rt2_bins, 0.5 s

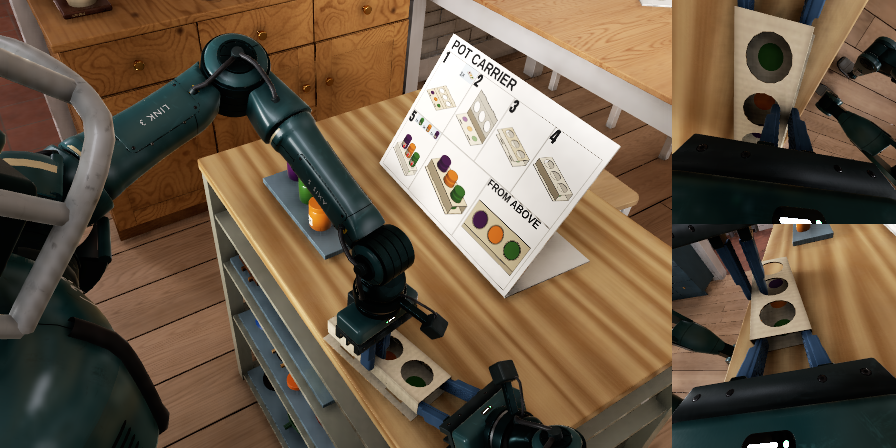R 501 71 16, -33 82 -46, 93 37 0, 46. L 437 144 38, -2 -1 -100, -92 -39 2, 13. Camera 226 -325 769, 23 70 -68, 95 -30 0

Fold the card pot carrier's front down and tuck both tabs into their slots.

0 128 128 128 128 128 128 148 128 128 119 128 128 128 243
